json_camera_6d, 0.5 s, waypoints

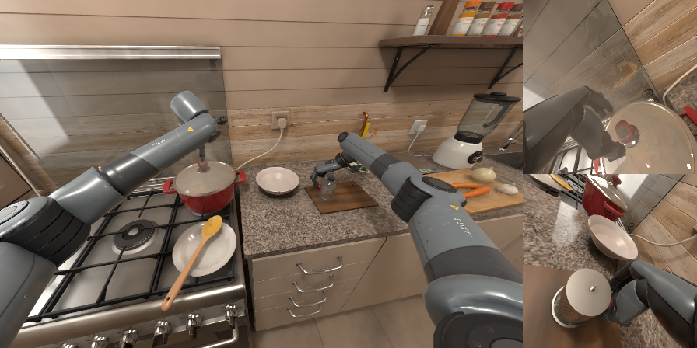R 271 50 800, -1 83 56, -92 -22 31, 20, tips 17 26 124, 25 64 125, 6 62 125, -13 40 67. L -228 -84 650, -6 76 64, 44 60 -67, 62, tips 17 -7 124, 27 -86 125, 6 -86 125, -16 -86 121. Base. Head -15 34. Camera 521, 0 -83 -56
{"right": {"position": [0.271, 0.050, 0.800], "rotation": [-0.381, 0.520, -0.765, -0.925, -0.220, 0.311], "gripper": 0.020, "thumb": [0.017, 0.026, 0.124], "index": [0.025, 0.064, 0.125], "middle": [0.006, 0.062, 0.125], "ring": [-0.013, 0.040, 0.067]}, "left": {"position": [-0.228, -0.084, 0.650], "rotation": [0.897, -0.243, 0.369, 0.438, 0.598, -0.671], "gripper": 0.062, "thumb": [0.017, -0.007, 0.124], "index": [0.027, -0.086, 0.125], "middle": [0.006, -0.086, 0.125], "ring": [-0.016, -0.086, 0.121]}, "base": [0.000, 0.000, 0.000], "head": [-0.263, 0.595]}

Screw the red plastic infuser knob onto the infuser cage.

{"right": {"position": [0.271, 0.051, 0.801], "rotation": [-0.381, 0.520, -0.765, -0.925, -0.219, 0.311], "gripper": 0.003, "thumb": [0.019, 0.044, 0.119], "index": [0.024, 0.056, 0.122], "middle": [0.006, 0.054, 0.122], "ring": [-0.013, 0.040, 0.061]}, "left": {"position": [-0.228, -0.084, 0.650], "rotation": [0.897, -0.243, 0.369, 0.438, 0.598, -0.671], "gripper": 0.062, "thumb": [0.017, -0.007, 0.124], "index": [0.027, -0.086, 0.125], "middle": [0.006, -0.086, 0.125], "ring": [-0.016, -0.086, 0.121]}, "base": [0.000, 0.000, 0.000], "head": [-0.261, 0.595]}
